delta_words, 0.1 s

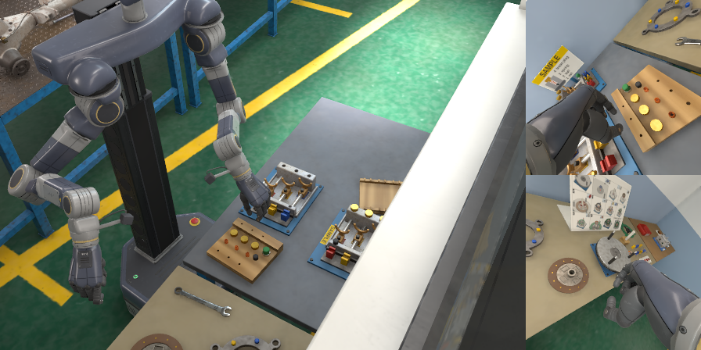R -414 1136 723, 0 100 0, 8 0 -100, 10, tips 18 29 106, 18 65 108, 6 43 74, -10 40 66, -21 39 59. L -48 1269 1080, 1 100 0, -72 0 69, 11, tips 15 -28 125, 15 -65 126, 6 -43 74, -10 -40 66, -22 -40 59. Base. Camera 1358, -1 71 70, 100 2 0

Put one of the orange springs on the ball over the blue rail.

R right 0 open 1t500500500i500500500m500500500r500500500l501500500 L left 29 down 10 near 42 tipleft 1t500499500i500500500m500500500r500500500l501501501 B500500500
